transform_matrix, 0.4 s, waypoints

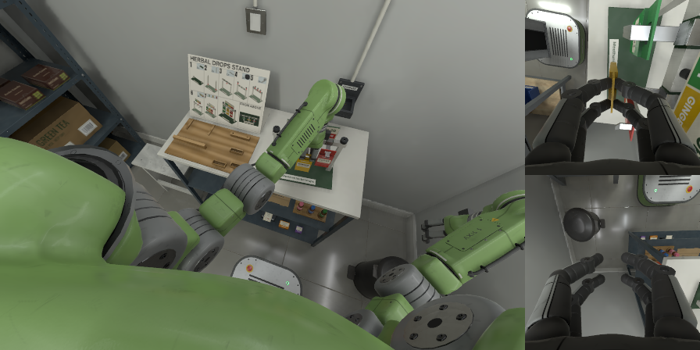R 400 -465 149, 0 0 -100, 0 100 0, 25, tips 18 -20 147, 18 20 147, -18 21 147, -18 -20 146. L 545 1 203, -1 0 -100, 99 13 -1, 0, tips 18 8 146, 18 -7 146, -18 -8 146, -18 7 146. Base. Head 19 61. Camera 96 20 798, 46 16 -87, 33 -94 0
right matrix: -1.000 0.004 -0.003 0.400 0.004 1.000 -0.002 -0.465 0.003 -0.002 -1.000 0.149; gripper: 0.025; thumb: 0.018 -0.020 0.147; index: 0.018 0.020 0.147; middle: -0.018 0.021 0.147; ring: -0.018 -0.020 0.146
left matrix: -0.128 0.992 -0.008 0.545 0.992 0.128 -0.001 0.001 0.000 -0.008 -1.000 0.203; gripper: 0.000; thumb: 0.018 0.008 0.146; index: 0.018 -0.007 0.146; middle: -0.018 -0.008 0.146; ring: -0.018 0.007 0.146
base: 0.000 0.000 0.000
head: 0.334 1.061

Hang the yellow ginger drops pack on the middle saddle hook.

right matrix: -1.000 0.004 -0.004 0.400 0.004 1.000 -0.002 -0.465 0.004 -0.002 -1.000 0.149; thumb: 0.018 -0.020 0.146; index: 0.018 0.021 0.147; ring: -0.018 -0.020 0.147
left matrix: -0.136 0.991 0.015 0.559 0.991 0.136 0.009 0.003 0.006 0.016 -1.000 0.201; thumb: 0.018 0.000 0.142; index: 0.018 0.005 0.141; middle: -0.018 0.005 0.140; ring: -0.018 -0.005 0.140
